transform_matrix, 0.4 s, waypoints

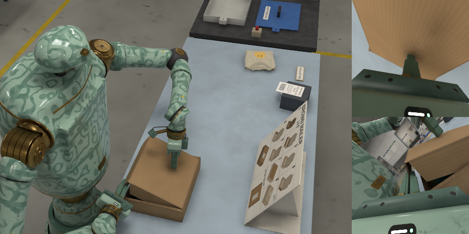R 245 -27 112, -4 100 1, 84 4 -54, 2. L 382 110 114, 1 -26 -97, -22 94 -26, 0. Base. Camera 775 -978 1366, -25 71 -66, 95 32 -1
right matrix: 0.544 0.838 -0.039 0.245 0.016 0.036 0.999 -0.027 0.839 -0.544 0.006 0.112; gripper: 0.002
left matrix: -0.976 -0.215 0.015 0.382 -0.212 0.943 -0.258 0.110 0.042 -0.255 -0.966 0.114; gripper: 0.000
base: 0.000 0.000 0.000

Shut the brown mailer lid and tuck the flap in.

right matrix: 0.642 0.766 -0.033 0.243 0.018 0.028 0.999 -0.027 0.767 -0.642 0.004 0.114; gripper: 0.000
left matrix: -0.976 -0.216 0.013 0.382 -0.212 0.942 -0.259 0.110 0.044 -0.256 -0.966 0.113
